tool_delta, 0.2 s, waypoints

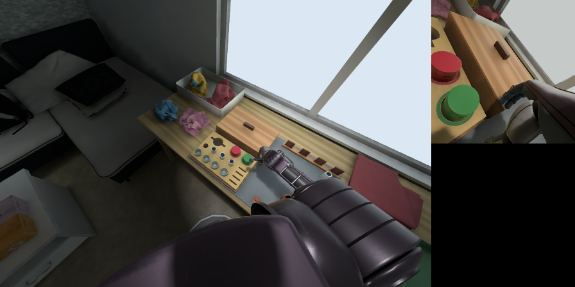R 232 666 335, 0 100 0, 25 0 97, 54, tips 13 6 104, 20 72 105, 6 73 105, -8 34 56, -18 33 50. Base. Head -21 57. Camera 1511, 0 84 54, 100 0 0

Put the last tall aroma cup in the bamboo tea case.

R439504499500500505501t500500500i500500500m500500500r500500499l500500500 E501500
